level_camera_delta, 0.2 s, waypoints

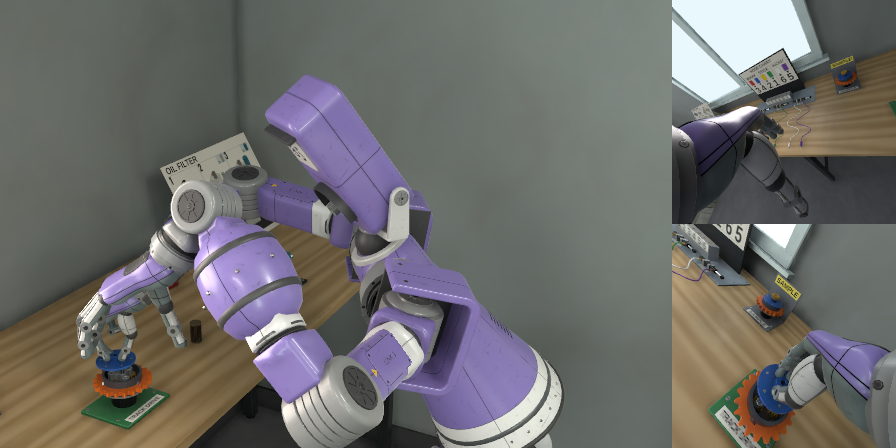R -415 816 1406, -3 100 -4, -99 -2 17, 14, tips 18 33 123, 24 61 125, 5 63 124, -10 43 55. L -263 554 990, 0 100 0, 100 0 7, 96, tips 15 12 123, 21 -106 124, 4 -106 125, -13 -107 122. Base. Camera 933, 0 36 93, 100 -1 0

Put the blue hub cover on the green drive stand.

R505522503501506497486t498514496i499492497m500491497r500499501 L498500501500500500500 B500499500
